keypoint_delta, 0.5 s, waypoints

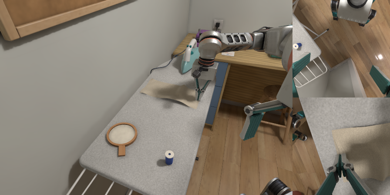R 232 525 692, -3 100 1, -90 -3 43, 1. L 205 267 151, 0 100 0, 35 0 -94, 144. Camera 1422, -2 60 80, 100 4 0

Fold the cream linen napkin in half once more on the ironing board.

R502499498500500502508500498 L500500500
